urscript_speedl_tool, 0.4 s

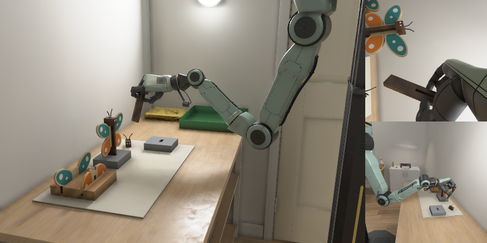R -183 311 1446, -62 58 52, -78 -45 -43, 12, tips 22 35 128, 23 79 130, 8 54 75, -14 51 67. Base. Camera 521, 0 27 96, 100 0 0

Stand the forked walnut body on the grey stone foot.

speedl(in_tool([0.038, -0.054, -0.051, -0.28, -0.14, -0.62]), a=5)
rq_move(255)
set_thumb([0.000, 0.000, 0.000])
set_index([0.000, 0.000, 0.000])
set_middle([0.000, 0.000, 0.000])
set_ring([0.000, 0.000, 0.000])
set_base([0.000, 0.000, 0.000])
